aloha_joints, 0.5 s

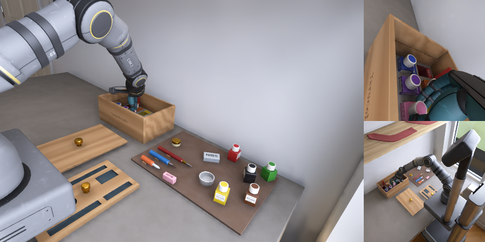R joints 1 56 24 83 18 15 -57, 573 228 66, 1 2 -100, 65 76 2, 18, tips 13 23 105, 18 54 106, 3 54 106. Torso joints 574. Base. Camera 47 -443 472, 70 55 -46, 65 -75 9
[0.011, 0.970, 0.424, 1.440, 0.312, 0.260, -0.992, 0.23, 0.013, 0.023, 0.105, 0.018, 0.054, 0.106, 0.003, 0.054, 0.106, 0.574, 0.000, 0.000, 0.000]

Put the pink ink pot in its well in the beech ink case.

[0.011, 0.969, 0.424, 1.440, 0.313, 0.261, -0.992, 0.37, 0.013, 0.016, 0.105, 0.018, 0.061, 0.106, 0.003, 0.062, 0.106, 0.574, 0.000, 0.000, 0.000]
